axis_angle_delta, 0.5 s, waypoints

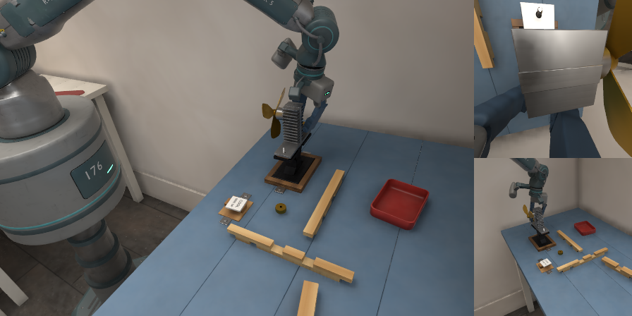R 658 223 923, -19 15 -97, -78 57 24, 22. Base. Camera 733 -509 1340, -28 77 -58, 96 25 -12

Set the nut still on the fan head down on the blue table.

position: -0.1 -1.1 0.0; rotation: 0.03 -0.01 1.00 63.5; gripper: 0.9
base: 0.0 0.0 0.0
